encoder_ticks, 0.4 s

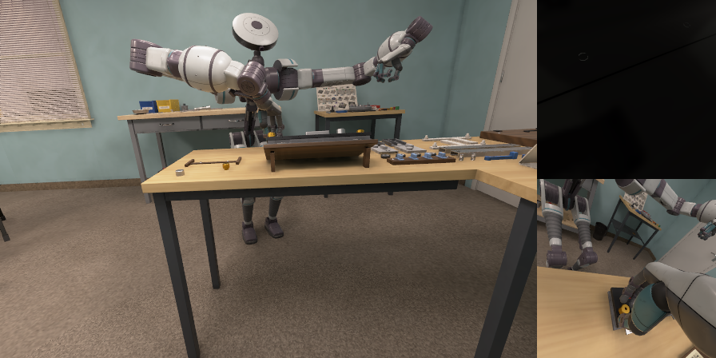R joints 139 44 -111 103 -44 65 96, 640 -93 821, -1 4 -100, -59 81 4, 22, tips 21 36 153, 34 79 154, 9 79 154. L joints 131 86 -74 93 131 -113 -87, 521 569 1019, -1 1 -100, 33 94 0, 4, tips 25 -41 134, 26 -75 135, 9 -54 93. Torso joints 269. Base. Camera 1579 -406 969, -91 28 -31, 31 95 -5
3631,2551,782,3223,1549,2793,3143,22,21,36,153,34,79,154,9,79,154,3537,3032,1201,3109,3539,760,1060,4,25,-41,134,26,-75,135,9,-54,93,269,0,0,2048

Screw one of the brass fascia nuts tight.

3605,2400,813,3122,1499,3145,2712,22,21,36,153,34,79,154,9,78,154,3537,3033,1201,3110,3540,760,1060,4,25,-40,134,26,-75,135,9,-55,92,269,0,0,2048
